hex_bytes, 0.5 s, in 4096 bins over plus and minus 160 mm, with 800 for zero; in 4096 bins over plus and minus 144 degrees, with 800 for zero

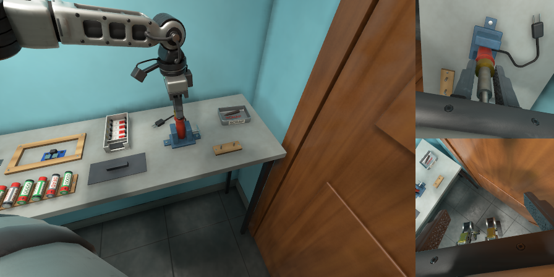R 263 -80 30, 21 87 45, 90 0 -43, 110. L -86 347 451, 0 100 0, -30 0 96, 27. Base. Head 25 46. Camera 474, 0 72 70, 100 0 0

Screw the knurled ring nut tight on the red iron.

8008008008008008000007FF8028047FE801B99FFF800800800800800
